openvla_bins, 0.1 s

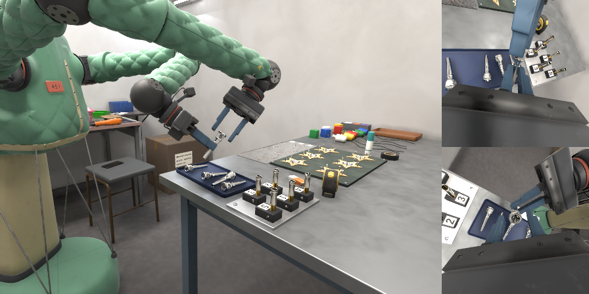R 7 -42 729, -58 80 -15, -81 -58 5, 45. L -28 -4 720, 76 60 25, 29 4 -96, 11. Camera 1106, 2 -97 -26

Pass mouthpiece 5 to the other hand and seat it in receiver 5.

128 129 128 128 128 128 104 128 128 128 128 128 128 1
